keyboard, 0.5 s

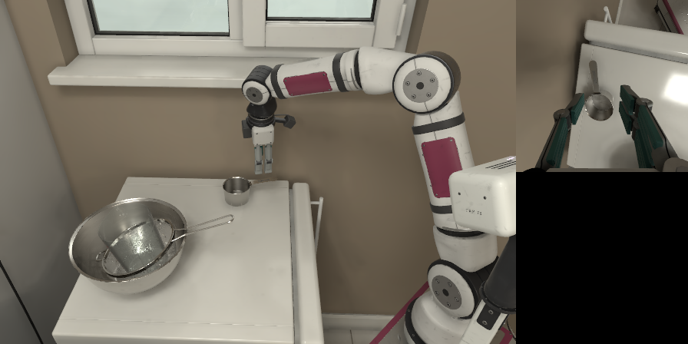R 8 632 898, 1 98 22, 16 21 -96, 53. Camera 791, 0 60 80, 100 0 0

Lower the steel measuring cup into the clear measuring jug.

> d16 f37 w28 k2 q5 l2
